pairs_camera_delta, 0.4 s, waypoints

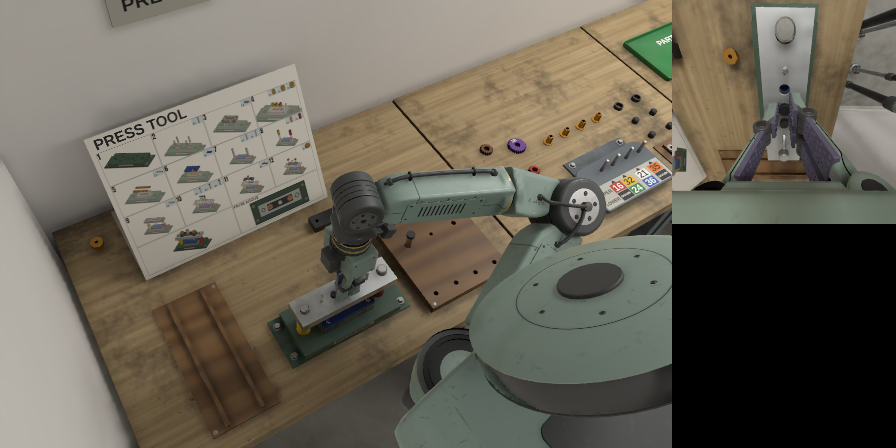R 15 109 1088, -6 57 82, 52 72 -46, 12. Base. Camera 1931, 6 -57 -82

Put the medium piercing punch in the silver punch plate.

position x=+0 y=+1 z=+1 rotation rx=-0.1 ry=-0.1 rz=+0.1 grip=+10 | base forward=+0 left=+0 turn_left=+0.0
